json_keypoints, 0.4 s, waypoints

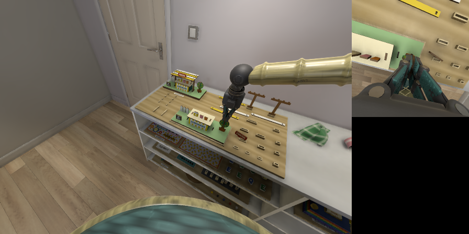R 667 -174 152, 5 -2 -100, -40 -92 0, 5. Base. Head 9 44. Camera 131 12 629, 71 11 -69, 15 -99 0
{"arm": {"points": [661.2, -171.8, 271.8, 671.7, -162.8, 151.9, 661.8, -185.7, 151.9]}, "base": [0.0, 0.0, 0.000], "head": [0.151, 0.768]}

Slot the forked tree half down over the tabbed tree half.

{"arm": {"points": [667.7, -174.9, 238.5, 672.3, -166.0, 118.5, 664.1, -184.3, 118.5]}, "head": [0.153, 0.768]}
